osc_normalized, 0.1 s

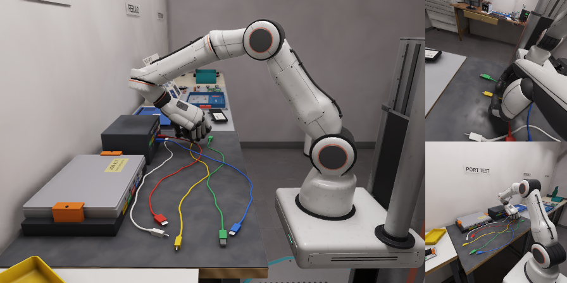R 466 -306 22, -7 -37 -93, -98 20 0, 7, tips 24 46 155, 25 88 157, 9 62 105, -14 57 94, -31 56 84. Base. Camera 411 783 417, -2 -94 -35, -100 2 0

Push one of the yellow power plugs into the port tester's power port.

[0.000, -0.025, -0.025, 0.000, 0.000, 0.000, 0.89, 0.000, 0.000, 0.000, 0.000, 0.000, 0.000, 0.000, 0.000, 0.000, 0.000, 0.000, 0.000, 0.000, 0.000, 0.000, 0.000, 0.000, 0.000]
